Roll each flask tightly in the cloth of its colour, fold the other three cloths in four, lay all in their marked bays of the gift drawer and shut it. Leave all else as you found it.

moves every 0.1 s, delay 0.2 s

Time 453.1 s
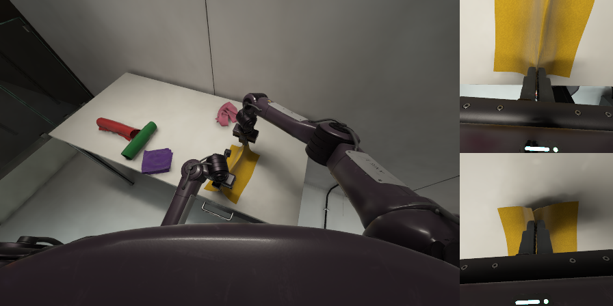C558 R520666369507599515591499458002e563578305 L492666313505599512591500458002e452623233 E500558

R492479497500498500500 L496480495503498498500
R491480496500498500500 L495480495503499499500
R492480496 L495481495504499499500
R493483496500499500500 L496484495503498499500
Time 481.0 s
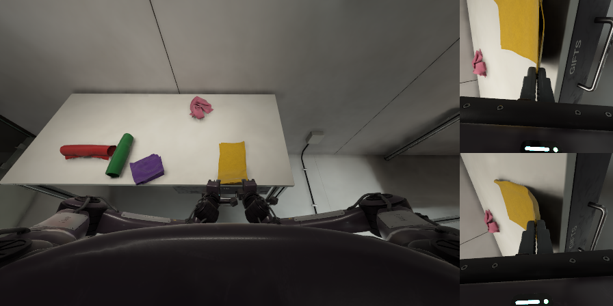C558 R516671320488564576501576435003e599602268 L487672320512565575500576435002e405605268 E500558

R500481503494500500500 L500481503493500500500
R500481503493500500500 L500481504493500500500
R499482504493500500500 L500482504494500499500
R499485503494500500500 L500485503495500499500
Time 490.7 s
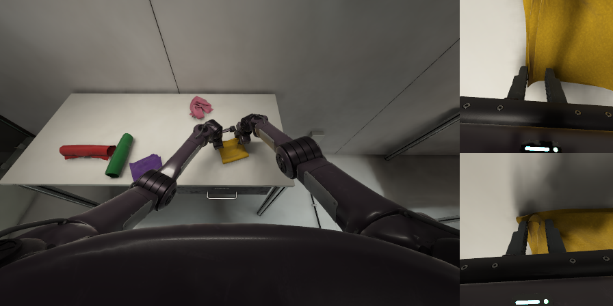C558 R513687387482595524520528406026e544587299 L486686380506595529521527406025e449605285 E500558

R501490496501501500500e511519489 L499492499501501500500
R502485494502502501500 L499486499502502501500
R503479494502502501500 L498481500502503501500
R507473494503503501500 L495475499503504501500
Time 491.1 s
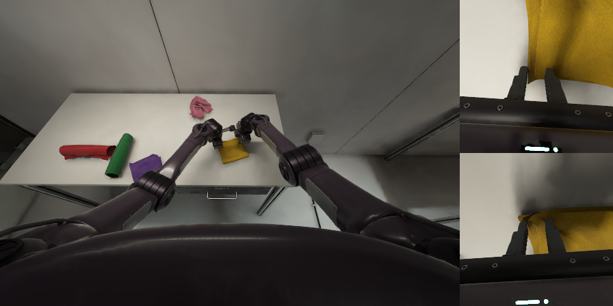C558 R513683386482595526519529406026e549595294 L485683380506595530519529406025e448606283 E500558

R510469494504504501500 L490472498503504500500
R515471492503504501500 L484473495503504500500
R519474491503504500500 L479475492503504500500
R523478489503504500500 L476479489502504501500
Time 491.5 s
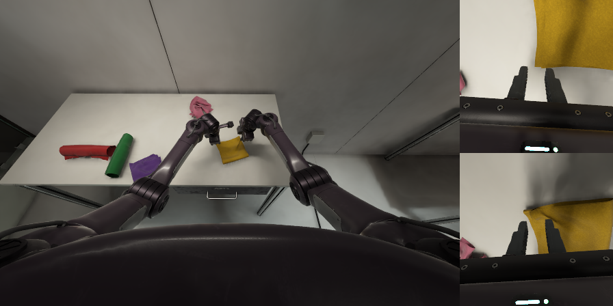C558 R518672384483594531513533407026e557605285 L481672380508594534513533407025e442610279 E500558

R524482489502504501500 L476483488502504501500
R522487490502503501500 L479488489502503500500
R518491492 L482492491501502500500
R512495494501501500500 L487495493
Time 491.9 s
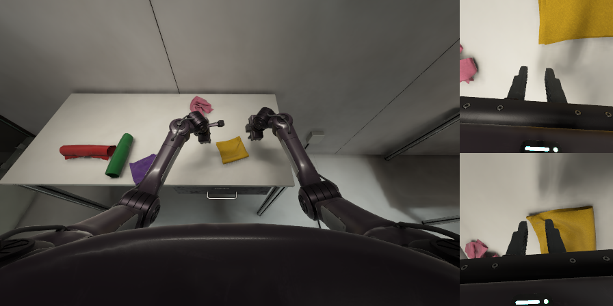C558 R528664380485592536507537407026e563611277 L471664376509592537508537407025e436614272 E500558

R506497496 L493498496501501500500
R503499498 L497499497
L499499499500500500500
L500499499
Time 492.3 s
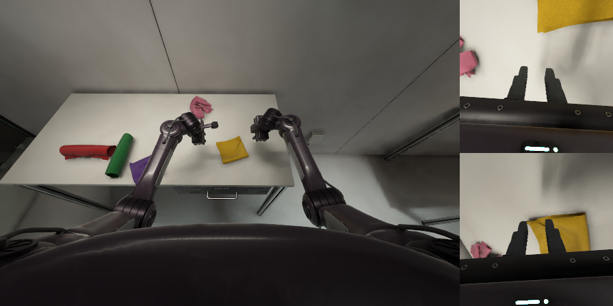C558 R532663378485592537506538408026e565612275 L467663374509592538506538408025e434615270 E500558

hold
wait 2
R499499499
hold
hold
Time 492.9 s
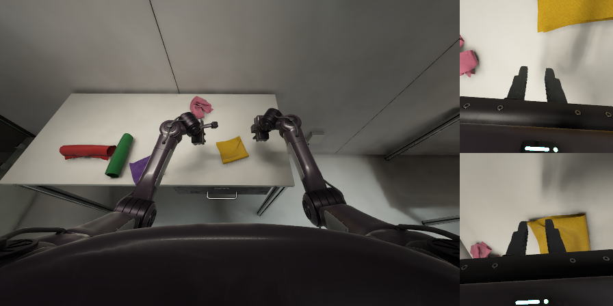C558 R532663378485592537507538408026e565612275 L467663374509592538506537407025e434615270 E500558

hold
R498500499 L502499498
R497500498 L505500497500499500500
R494501497501498500500 L510500495501498500500
R492503496501497500500 L514501493501498500500
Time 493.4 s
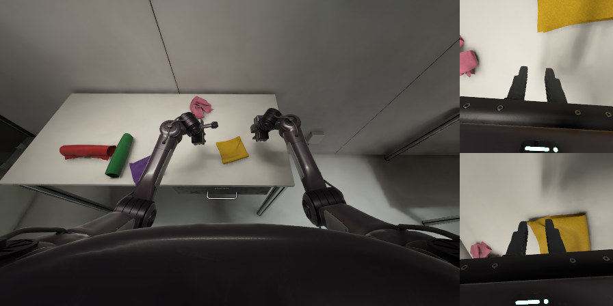C558 R531663379485592537507538408026e565612275 L468663374509592538507537407025e435615270 E500558

R490505495501497500500 L518503491501497500500
R487507494502496500500 L522504490502496500500
R486508494502495501500 L523506490503495501500
R486509494502495501500e497501498 L523508490503494501500
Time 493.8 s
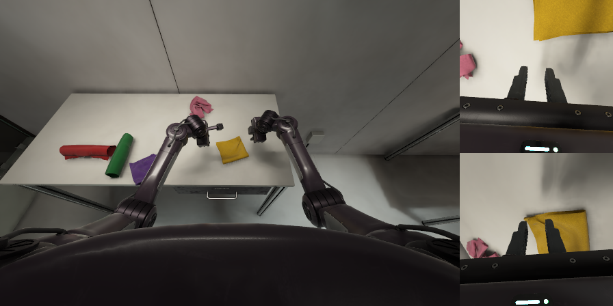C558 R527665377483591537511539409026e565613274 L475664371508591540511539408025e434616268 E500558

R486511495503494500500 L523510491502494500500
R486513495503493500500 L521513491502494500500
R488515495503493501500 L518516492503493500500
R490516496503493501500 L515520493504493501500
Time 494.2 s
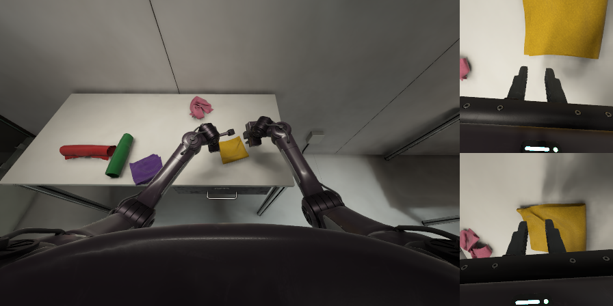C558 R521670375479590539519543411026e565613273 L485669368503590543518542411025e434616268 E500558

R493519496502494500500 L509522496503494501500
R496520498502495500500 L503522498502495500500
R498519499 L501520498
R499515499 L500516498501499500500
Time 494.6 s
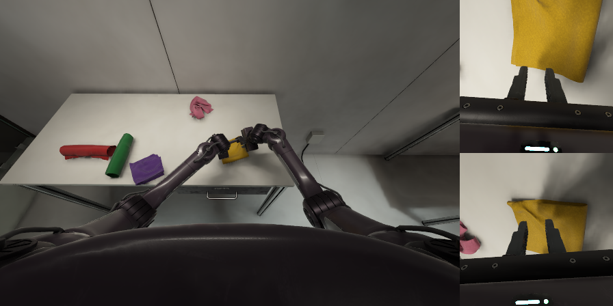C558 R517679374475588540527546415026e566613273 L490678366497588547527546415025e434615271 E500558

R499510498 L500511498
R500505498 L500506499
R500502499
R500500499
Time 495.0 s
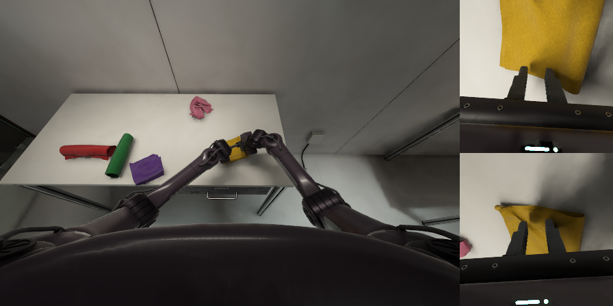C558 R517685374474588540528546416026e565613273 L490685365497588548528547416025e436615271 E500558

hold
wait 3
R500500499
R500501499 L500500499
R500502499 L500501499
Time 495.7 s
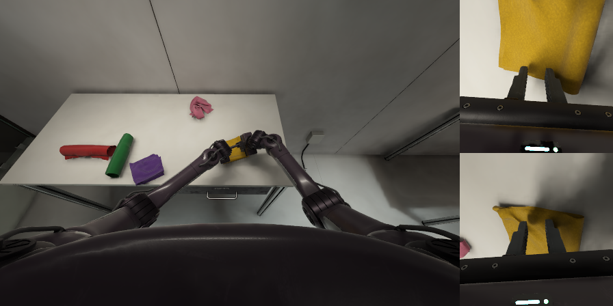C558 R517686374474588540528546416026e565613274 L490685365497588548528547416025e436615271 E500558

R500503499
R500503499
hold
hold
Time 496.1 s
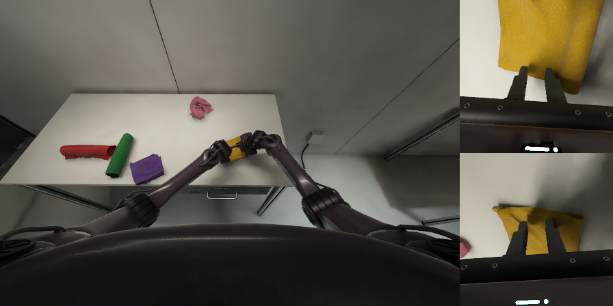C558 R517686375474588540528547416026e565613274 L490686366497588548528547416025e436615272 E500558

hold
R501503497 L500501499
R501503496 L501501498500501500500
R502503494500501500500 L502500496
R504503491500502500500 L503501493500502500500
R506503487500502500500 L504501491500503500500
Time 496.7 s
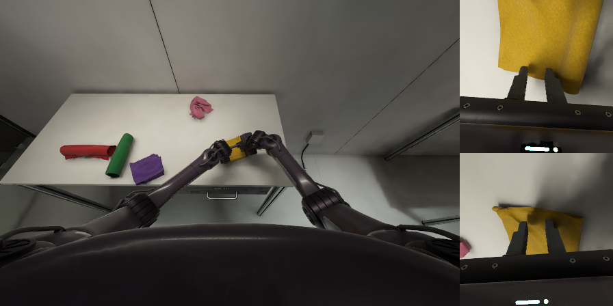C558 R517686374474588541528547416025e565613273 L491686365497588548528547416025e436615271 E500558

R508503484500503500500 L505500489500503500500
R509503482499503500500 L506501487500503500500
R509503482499503500500 L506501487500504500500
R509504483500504500500 L506501488500504500500
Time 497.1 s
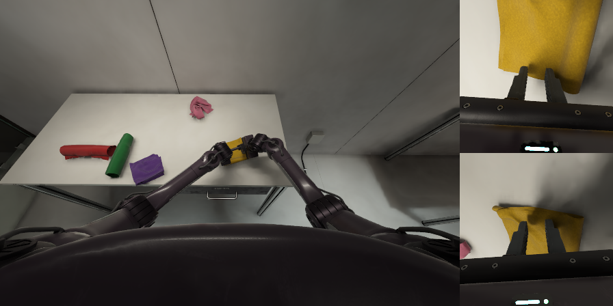C558 R519686370476587542524548415025e569616267 L493685362499587548524547415025e434615269 E500558

R508504483499504500500 L506501488500504500500
R508504482499504500500 L507501487499504500500
R509504482499504500500 L506501487499504500500
R508504481499503500500 L506501487500504500500
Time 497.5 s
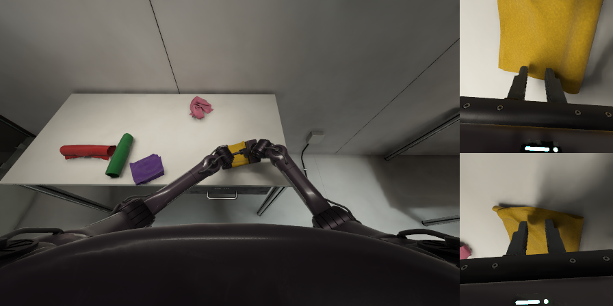C558 R523686363478587543519547414025e573618260 L496686357502587548519547414025e433616267 E500558

R508504481500503499500 L506501488500504500500
R508504481500504499500 L506501488500504500500
R508504482499504500500 L506501487500503500500
R509504482499503500500 L507501486500503500500
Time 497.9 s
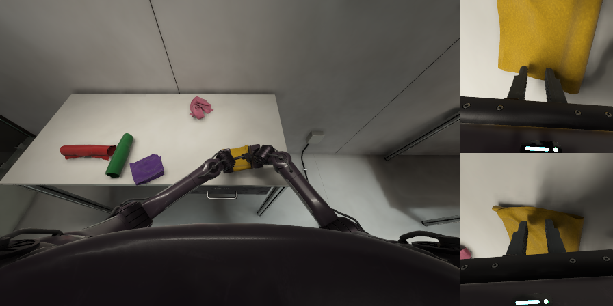C558 R526686357480587545514548413025e577619253 L499686352505588548514547413025e431617266 E500558

R508504482499503500500 L507501486500503500500
R508504481499503500500 L506501486500503500500
R508504481499503499500 L506501486500503500500
R508504481499503499500 L506502486499503500500
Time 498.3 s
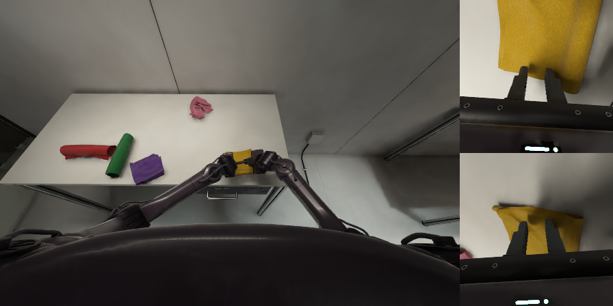C558 R529686350482587546509548413025e580619246 L502686346507587548510547412025e429617264 E500558

R507504482499503500500 L507502486499503500500
R507504482499502500500 L507501486500503501500
R508504481499502499500 L506501486500503501500
R508504481500503500500 L506502486500503500500
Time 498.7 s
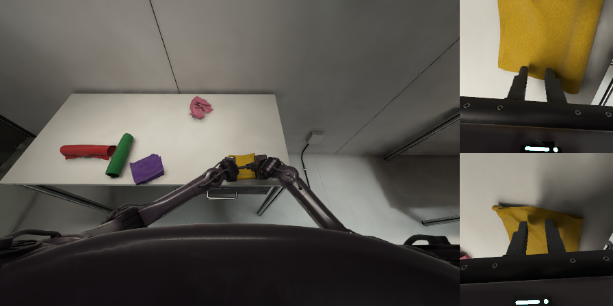C558 R532686343484587546506547412025e584618240 L505686341509588547506547412025e428617263 E500558

R507504482500503500500 L506501486500503500500
R506504483499503499500 L505501487500503500500
R505504485 L504502489
R504504488499501500500 L502501492500501500500
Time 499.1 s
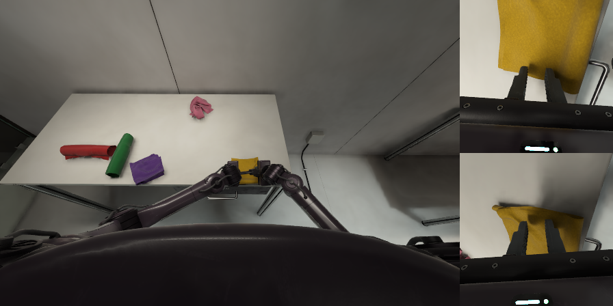C558 R535686337486587547502548412025e587617234 L508686336511588547502547412025e427617262 E500558

R503503492499501500500 L501501494
L501502497499501500500
hold
R500503497
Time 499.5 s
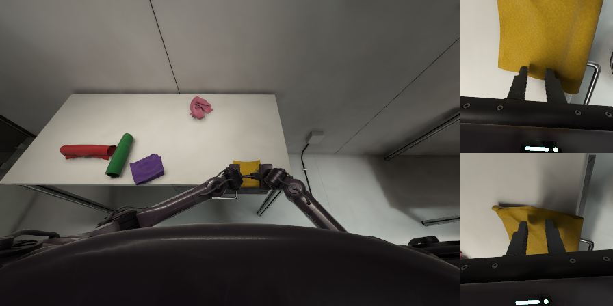C558 R537686333487587547500547412025e589616232 L509686333512588547500547412025e427618262 E500558

hold
hold
R500500497 L500498498
R501496497 L499494498
R501489499 L499486499
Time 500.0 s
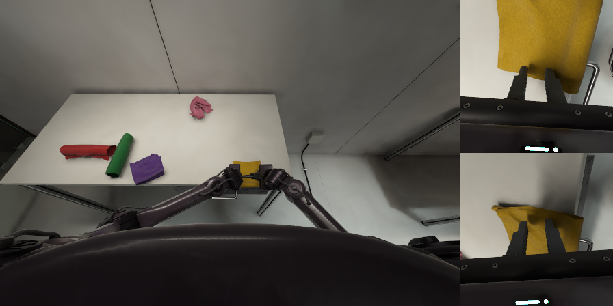C558 R537686333487587547500547412025e589616232 L509686333512588546500546411025e427618261 E500558

R500481499 L498478500
R501475499499501499500 L495472500
R502474499498501498500 L490470499499499502500
R503476501498501497500 L482470500498498503500
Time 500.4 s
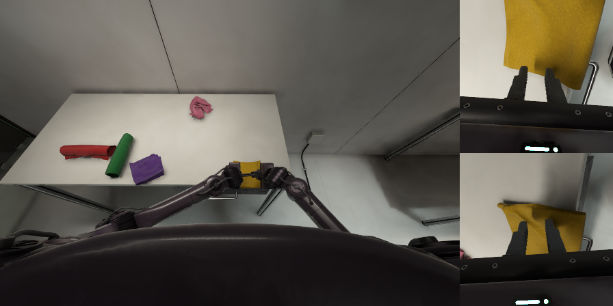C558 R537680332487588546500547412026e589616230 L508678333512588546500546411025e425617260 E500558

R504479502498501497500 L476472502498499502500
R504481503498501498500 L471476503498499502500
R504483503497501498500 L468480503498499502500
R504485504498501497500 L466483503498499502500
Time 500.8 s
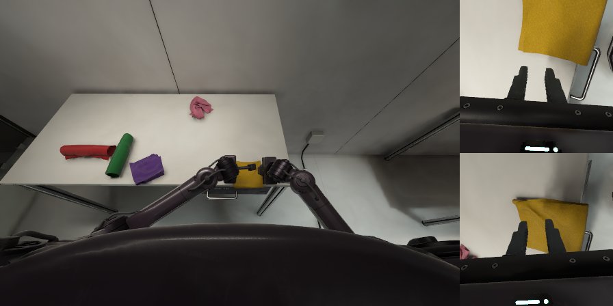C558 R539670333492590544501544410026e585617231 L500666333509589544500544410025e423619253 E500558

R505486504498501497500 L465486504498499502500
R505487505498501498500 L464489504498499502500
R504488505498501499500 L463490504499499502500
R505489504499501498500 L463492504499499502500
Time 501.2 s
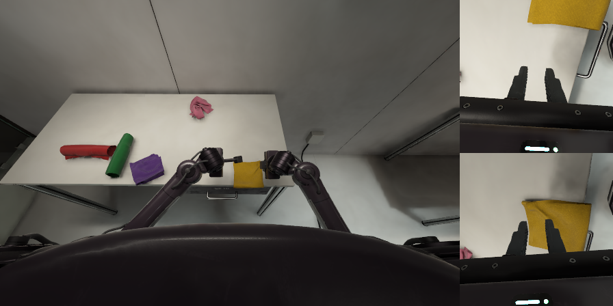C558 R542663335495591541501541409026e576621233 L485659335506591541500541409025e426621243 E500558

R505490504499501498500 L463494505499499502500
R505490504499501498500 L463495504499499502500
R504491504499501499500 L465497504499499502500
R504492503499501499500 L470498503499499502500
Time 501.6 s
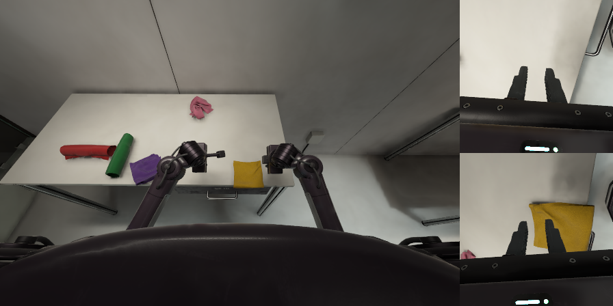C558 R544659338498592539500539408026e569622235 L468655338503592539500539408025e432622236 E500558

R503494502 L476499502
R502496501499500499500 L484499501
R501497500 L491499500
L496499500
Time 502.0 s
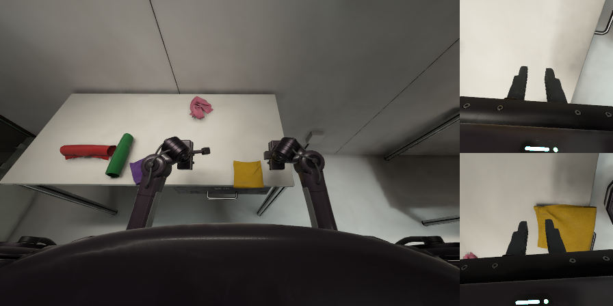C558 R545656339500593538500538407026e565623237 L456655339501592538500538408025e436623234 E500558

hold
R501500499 L500499499
hold
hold
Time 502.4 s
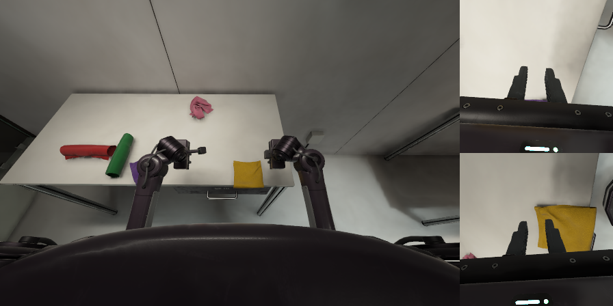C558 R545655339500593537500537407026e564623238 L454655340500592538500538408025e436623234 E500558

hold
L500500500
hold
hold
hold
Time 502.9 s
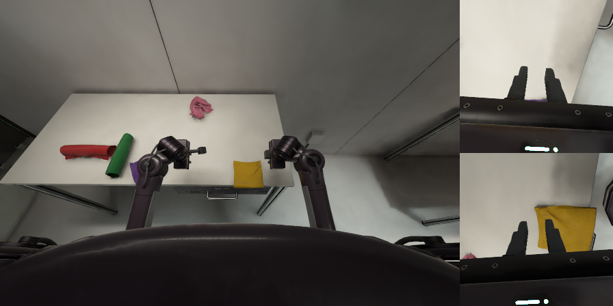C558 R546655340500593537500537407026e564623238 L454655340500592538500538408025e436623235 E500558

B502501500
B507504500
R500500500 B514509500
L499501502499500500500 B521514500
B529518500
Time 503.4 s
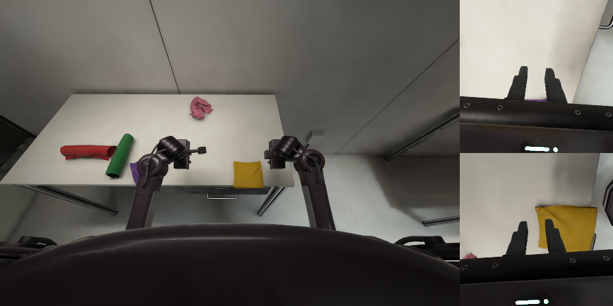C558 R545655340500593537500537407026e563623240 L454655341500592538500538408025e435623237 E500558

L497501501 B535521501
B540525501
B544528500
B547529500
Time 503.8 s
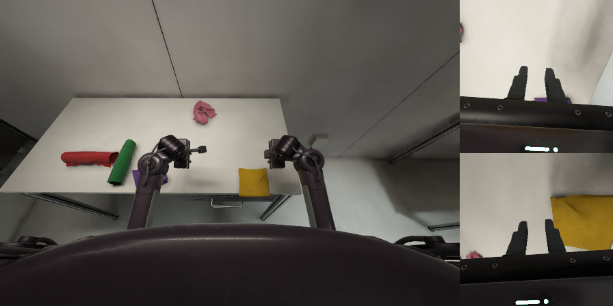C558 R546656340500593537500537407026e562623241 L454655341500593537500537407025e435623238 E500558

B550531500
B551532500
B552532501
B551531501
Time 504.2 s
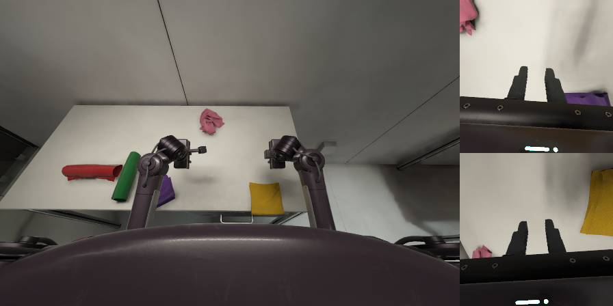C558 R546656340500593537500537407026e562623241 L454655340500593538500538407025e435623239 E500558

B549530500
B546529500
B542527500
B538524500
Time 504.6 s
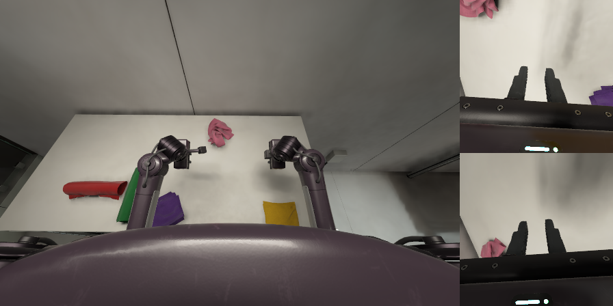C558 R546656339500593537500537407026e563623239 L454655340500593537500537407025e435623237 E500558

B532520501
B526516501
B519511500
B512507500
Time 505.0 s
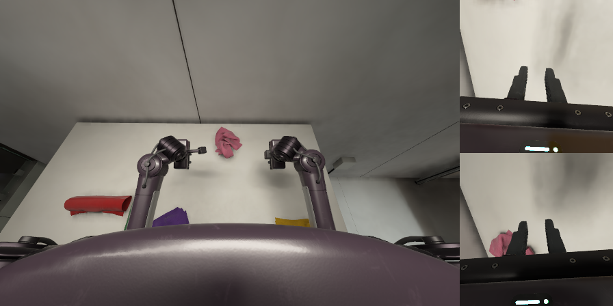C558 R546656339500593537500537407026e564623238 L455655339500593537500537407025e437623235 E500558

hold
hold
hold
hold
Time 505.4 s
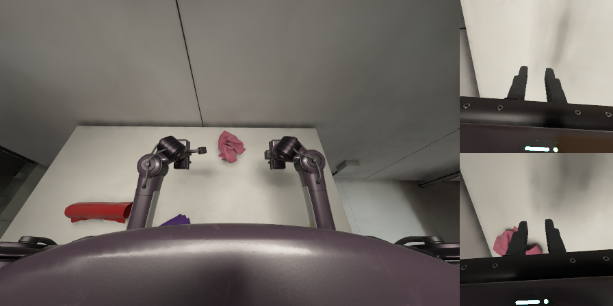C558 R546656339500593537500537407026e565623236 L455655339500593537500537407025e437623233 E500558

hold
hold
hold
hold
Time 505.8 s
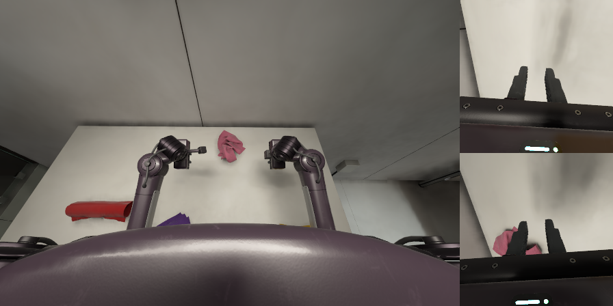C558 R546656340500593537500537407026e564623238 L454655340500593537500537407025e437623236 E500558

hold
hold
R500499499 L500499499
Re496503502
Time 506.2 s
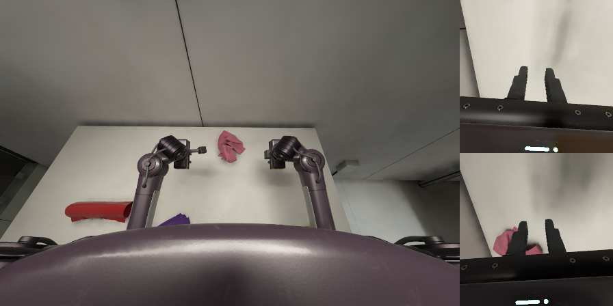C558 R546655340500593537500537407026e564623238 L454655340500593537500537407025e437623235 E500558

R500499500e490508503 L500499500e507507503
Re484512503 Le511512504
Re480516504 Le514515505
Re477517505 Le516518505
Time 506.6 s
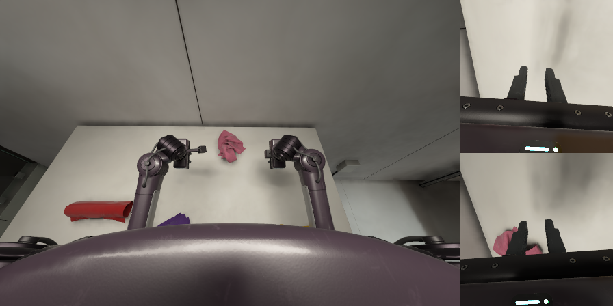C558 R546654340500593537500537407026e560624238 L454653340500593537500537407025e439624236 E500558

Re477517506 Le516518506
Re479516507 Le514517507
Re483514506 Le512515506
Re488511505 L500500499e509512506
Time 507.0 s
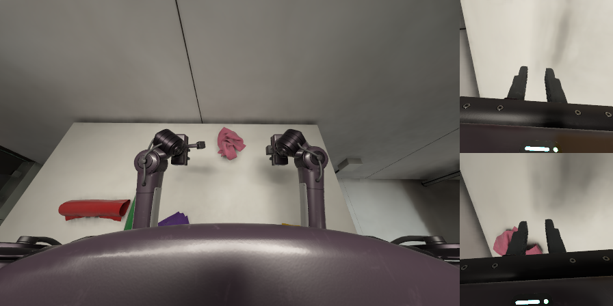C558 R546646340500593537500537407026e550624240 L454645340500593538500538407025e446624237 E500558

R500500499e493507504 Le505507504
Re498503503
hold
hold
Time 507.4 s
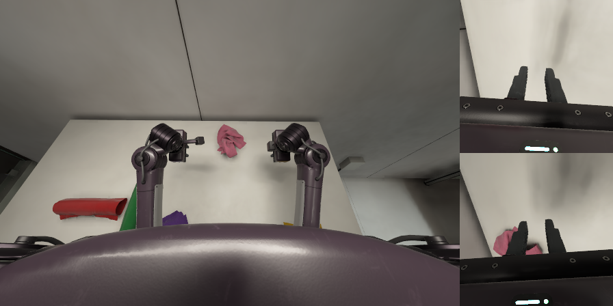C558 R546641340500593537500537407026e546623241 L454641340500593537500537407025e449623238 E500558

L502500500500501501516
L504500503501503502500
L506500507501506503500
L510500510501509504500
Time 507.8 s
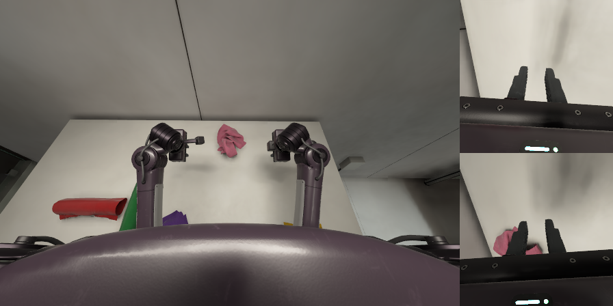C558 R546641340500593537500537407026e546623241 L455641340500593538498538407025e448623239 E500558

L514500514502512505500
L516501517502514506500
L517501519502515507500
L517501520503516508500
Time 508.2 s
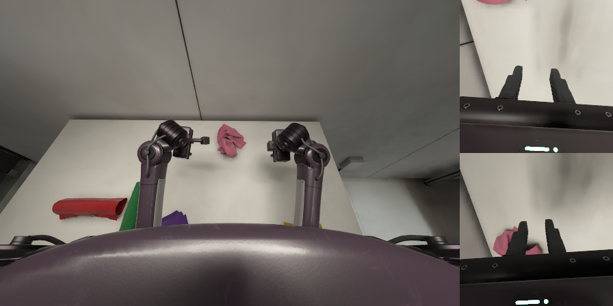C558 R546641340500593537500537407026e546623241 L460641346499592540481539410041e444623246 E500558

L517501520503516508500
L516501520503516507500
L516501521503516507500
L516502521502516507500
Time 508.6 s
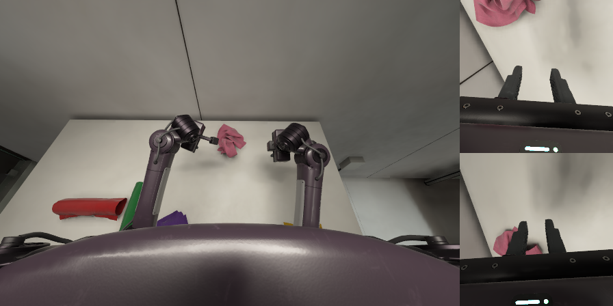C558 R546641340500593537500537407026e546623241 L468642356498590543456538419041e437620257 E500558

L516502521502516507500
L516501521503515507500
L515501522503515508500
L515501522503516508500
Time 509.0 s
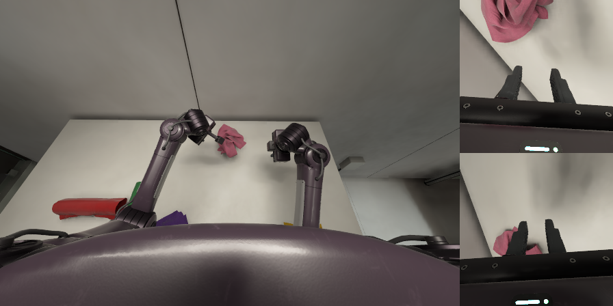C558 R546641340500593537500537407026e546623241 L475643365499588547433534434041e433615269 E500558

L515502522503516508500
L514502522502515508500
L514502523502515508500
L515502523503515508500
